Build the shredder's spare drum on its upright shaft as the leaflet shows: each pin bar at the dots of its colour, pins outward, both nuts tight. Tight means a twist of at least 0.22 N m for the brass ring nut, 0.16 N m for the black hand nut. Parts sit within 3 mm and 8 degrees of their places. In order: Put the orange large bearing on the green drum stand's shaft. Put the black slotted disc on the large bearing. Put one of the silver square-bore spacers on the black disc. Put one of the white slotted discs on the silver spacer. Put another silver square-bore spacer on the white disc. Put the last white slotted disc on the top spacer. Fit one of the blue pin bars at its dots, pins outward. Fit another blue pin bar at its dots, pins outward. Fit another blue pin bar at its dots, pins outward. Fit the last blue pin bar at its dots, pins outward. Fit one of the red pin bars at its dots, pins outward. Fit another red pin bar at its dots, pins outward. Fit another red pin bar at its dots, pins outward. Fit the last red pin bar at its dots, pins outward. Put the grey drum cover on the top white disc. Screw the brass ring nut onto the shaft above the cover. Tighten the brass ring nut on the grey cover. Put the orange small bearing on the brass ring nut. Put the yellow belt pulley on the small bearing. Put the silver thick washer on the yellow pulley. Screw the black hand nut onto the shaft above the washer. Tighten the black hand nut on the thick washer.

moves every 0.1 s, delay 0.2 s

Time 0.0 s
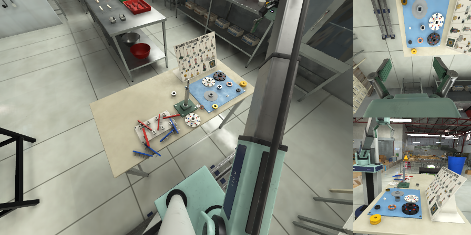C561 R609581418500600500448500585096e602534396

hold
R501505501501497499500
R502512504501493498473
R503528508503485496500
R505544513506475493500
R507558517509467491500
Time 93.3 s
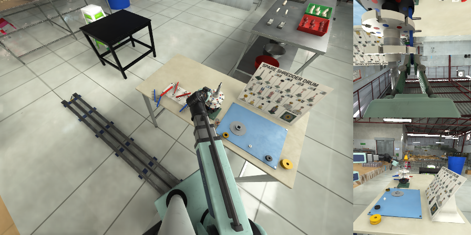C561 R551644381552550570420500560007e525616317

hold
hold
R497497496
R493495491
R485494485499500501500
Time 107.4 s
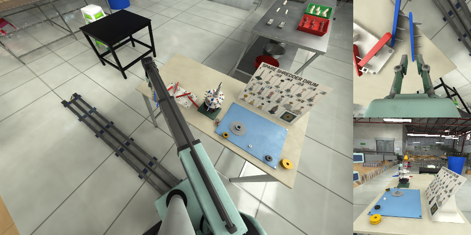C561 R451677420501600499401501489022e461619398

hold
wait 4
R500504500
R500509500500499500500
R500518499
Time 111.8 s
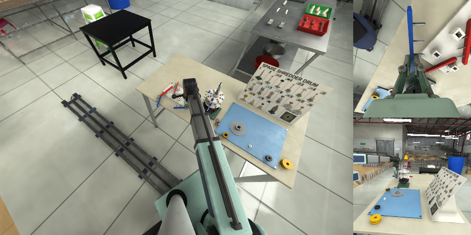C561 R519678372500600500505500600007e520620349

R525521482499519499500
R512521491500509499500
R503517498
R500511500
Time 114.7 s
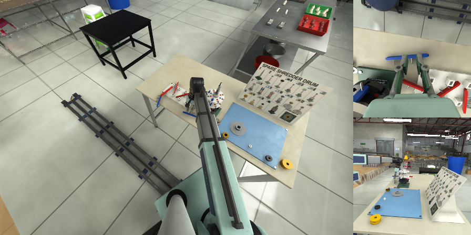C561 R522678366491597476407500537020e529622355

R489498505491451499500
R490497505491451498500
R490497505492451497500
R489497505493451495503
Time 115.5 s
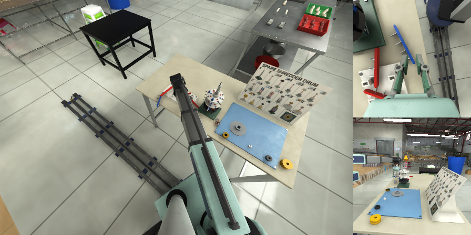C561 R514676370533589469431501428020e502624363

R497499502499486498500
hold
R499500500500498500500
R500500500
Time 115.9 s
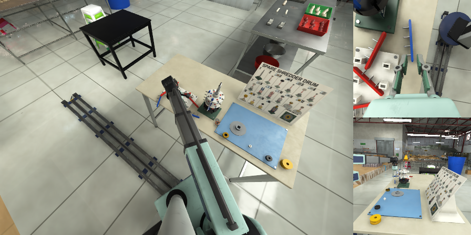C561 R512676371546586480460500408023e493625359

hold
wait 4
R500505500
R500510500
R500519500
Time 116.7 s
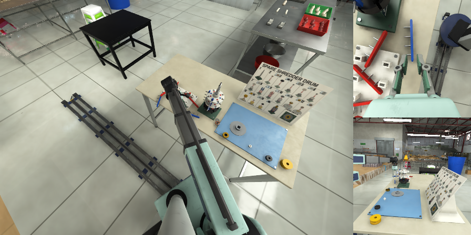C561 R512676371546586481462500408023e493625358

R501525500500501500500
R501527500
R500523501
R500517500
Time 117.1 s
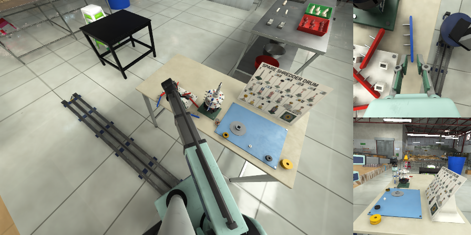C561 R512681371546586480461500408023e493630359

R500511500
hold
hold
hold
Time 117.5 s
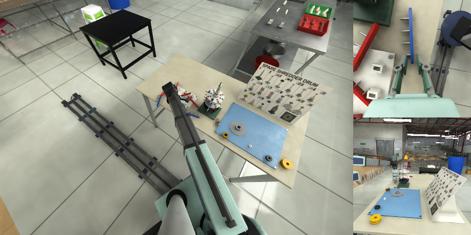C561 R512688371546586480461500408023e493635359

R500500500501500500477
hold
hold
hold
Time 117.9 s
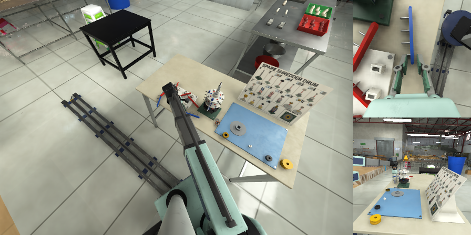C561 R512688371546586480461500408023e493636359

hold
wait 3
R500494500
R500486500
R502473500500502502500
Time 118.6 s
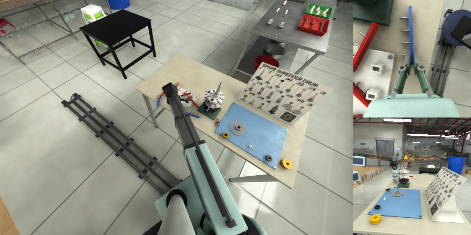C561 R512688371546587481461501408007e493636358

R506461499502506505500
R515450499505514511500
R523442497509522516500
R530438497514528520500
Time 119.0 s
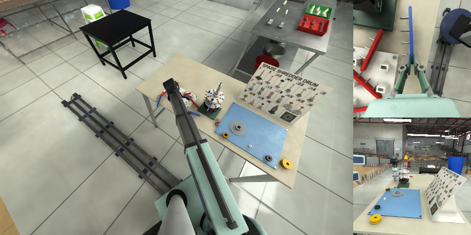C561 R513678371542588480457500410007e495629359

R533435496517531521500
R535434497520533520500
R536434498522533519500
R536434498523533517500
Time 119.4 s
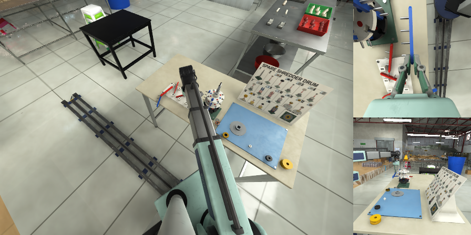C561 R523657370515598487430501429007e515606354

R536433498525533514500
R537433498526533511500
R537434498528533509500
R538439499529533506500
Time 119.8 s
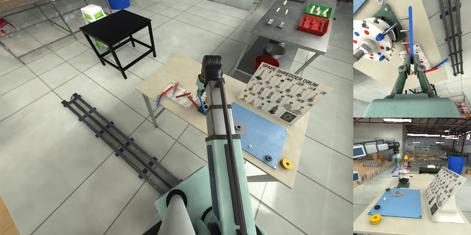C561 R536634370495599513408500462007e537586340

R539446499530534503500
R541460499531534499500
R542474499531535496500
R543490498531536492500
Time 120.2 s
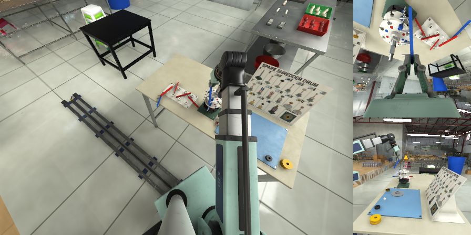C561 R549613369500588547400500501007e547573321

R543502497530536490500
R539510497527532488500
R532514497522527488500
R520514498514517491500
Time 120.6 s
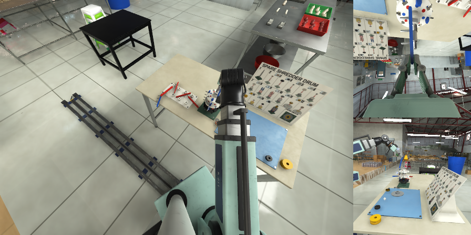C561 R564610368532566568409500542007e545579307

R509513499
R502509500
hold
hold
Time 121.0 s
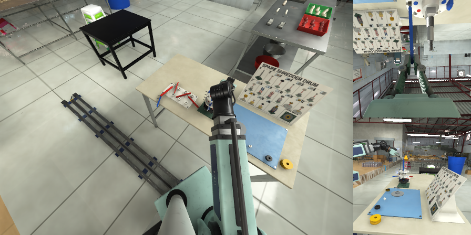C561 R571614367551551570419500559007e542591304

hold
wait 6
R500501500501501500500
R501502500
R501503500
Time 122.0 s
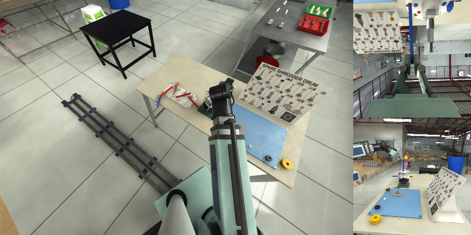C561 R571615367551551569419500559007e541592304

R501504500
R500505500
R500505500
R500505500
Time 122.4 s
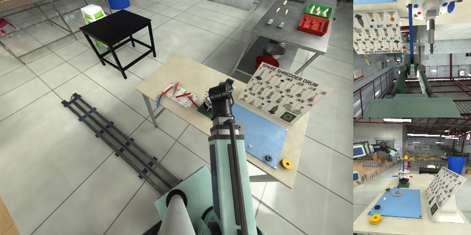C561 R571616367552550569420499560007e541593304

R500504500
R500503500
hold
hold
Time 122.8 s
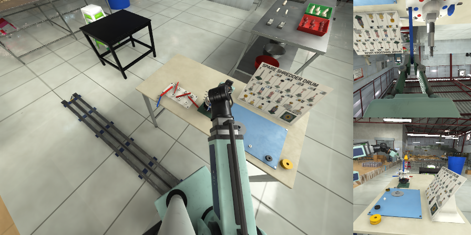C561 R571618367552550570420499560007e541595304

hold
R500503500
R500508500
R500516500
R500522500
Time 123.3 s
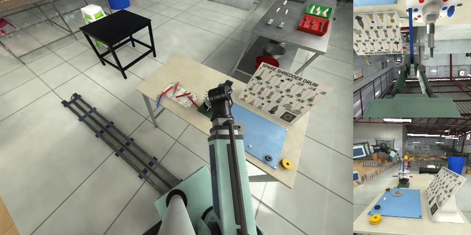C561 R571619368552550569420499560007e541595304

R500525500
R500526500
R500524500
R500523500
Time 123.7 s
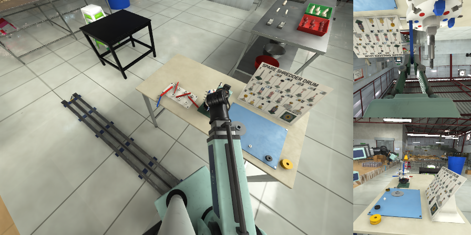C561 R571626368552550570420500560007e541601303

R500524500
R499526500
R500528500
R500526500
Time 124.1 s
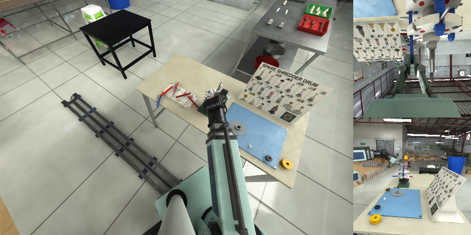C561 R571635368552550570420499560007e541607303

R500521500
R500514499
hold
R500503500500500500510
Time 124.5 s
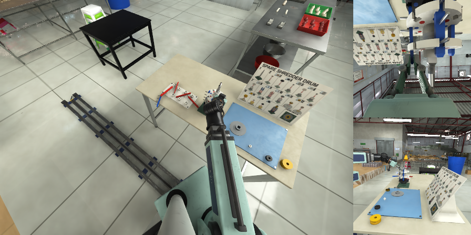C561 R571643368552550570420500560007e541614303

R500501500500500500509
hold
hold
hold
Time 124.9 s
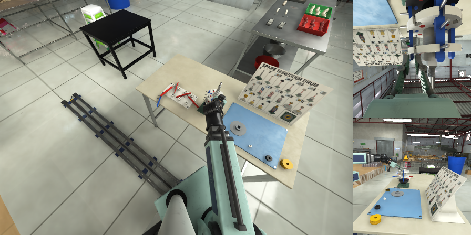C561 R571644368552550570420499560016e541616303

hold
R500493500
R499485500499500500506
R494474498497498500500
R488466497493494499500
R477461493486488495500
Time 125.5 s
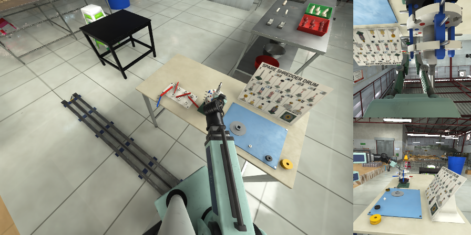C561 R571642367552550569420500560017e541614303

R467461490481482492500
R460461488478478486500
R457462488478475482500
R456462488480474477500
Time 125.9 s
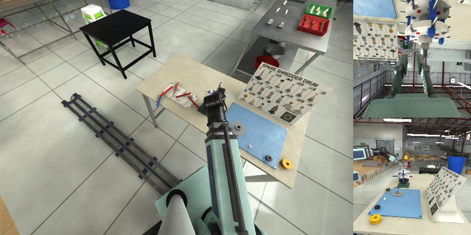C561 R564630365546558568414511549022e538601302

R456465489483472473500
R455472492487471469500
R455481496490469467500
R453495501492469467500
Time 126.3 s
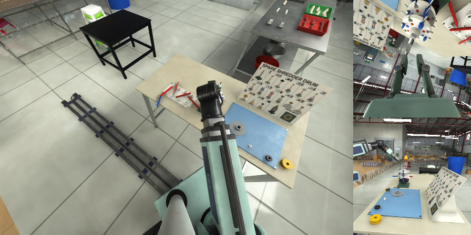C561 R549617361541563566410541516022e529588300

R450508506492468466500
R448523511490468466500
R446535515488469466500
R445543517487470466500
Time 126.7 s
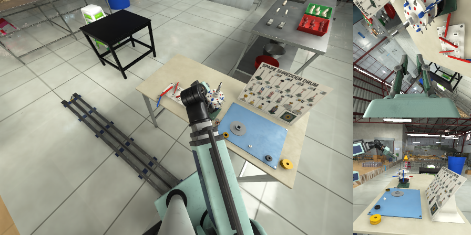C561 R533613361539556574435573479022e517589296

R444547519487470466500
R444549519486470466500
R445550519486470466500
R444550519486470466500
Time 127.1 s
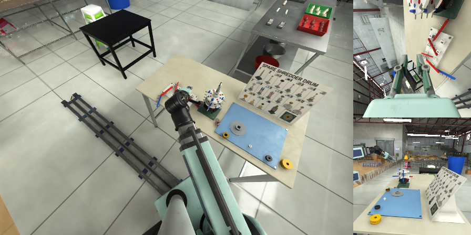C561 R514627367533552579482585452022e504601299

R444550519486469466500
R444549519486470465500
R445549519485470465500
R444550519485470465500
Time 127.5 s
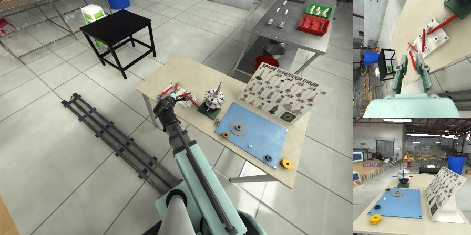C561 R495644373526553581535573441022e491614305

R445550518485470466500
R446549518486471467500
R449545517487472469500
R460536514490478475500
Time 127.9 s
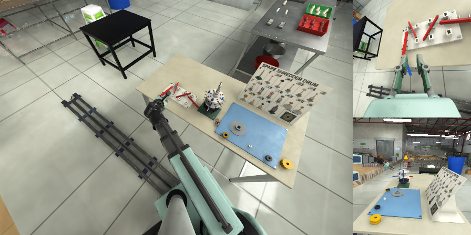C561 R475661380521557580579538452022e477627314

R472525509492484483500
R485514504496491491500
R494506502498496496500
hold
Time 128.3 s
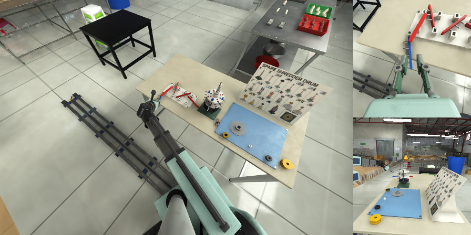C561 R461675385518561577596505474022e464636321

R500500500
hold
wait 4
R500504500503500499500
R500509500506500499500
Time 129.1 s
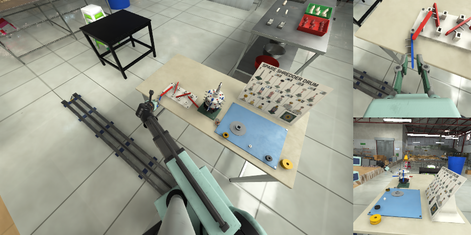C561 R459676386517562577597501477022e463637321

R499518499508500499500
R499524499508500499500
R499526500506500499500
R500524500
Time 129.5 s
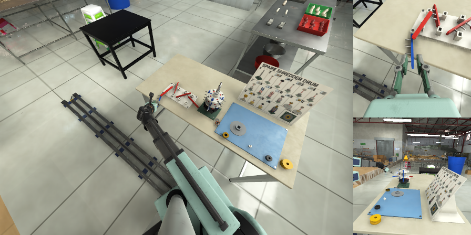C561 R459680385518556581597501477022e463641320

R500518500
R500511500
R500506500
hold
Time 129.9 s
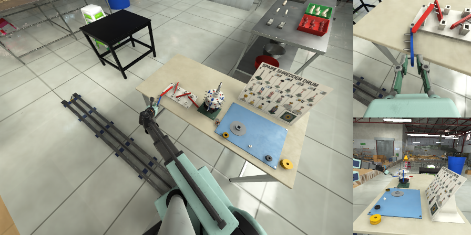C561 R459687385518553583597502477022e462651319

hold
R500500500500500500478
hold
hold
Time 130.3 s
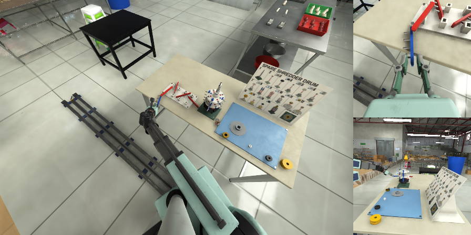C561 R459688385518553583597502477022e462652319

hold
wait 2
R497496502
R493491505
R489483510499501500500
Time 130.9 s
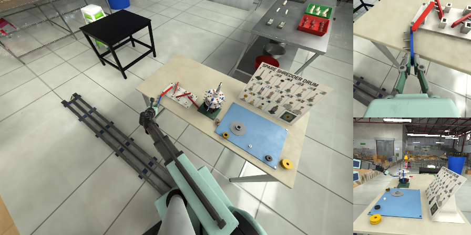C561 R459688385518553583597502477007e462652319

R489475513498503500500
R501466514494508502500
R518459513490513503500
R537454510486519506500
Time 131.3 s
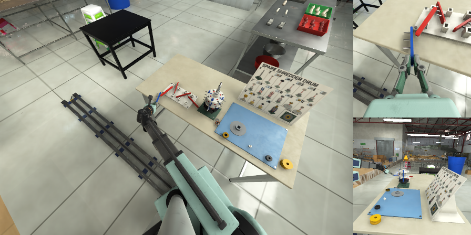C561 R456684388519554582597501476007e459647322

R549451508483523508500
R556449506482526510500
R558449506482527511500
R558449506483528512500
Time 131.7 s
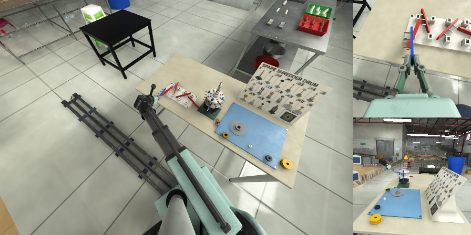C561 R466669392530567568590502457007e462628332

R558448506483528513500
R558448506485527515500
R558448506486527516500
R558448506488527517500
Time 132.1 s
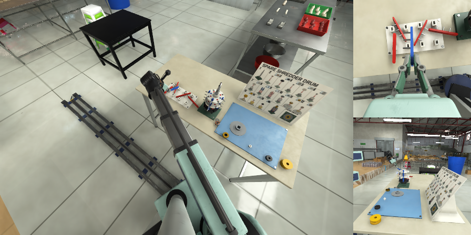C561 R486651394537583541572502430007e475605348

R558448507489527518500
R557448507490527519500
R557449507492527520500
R557450506494527520500
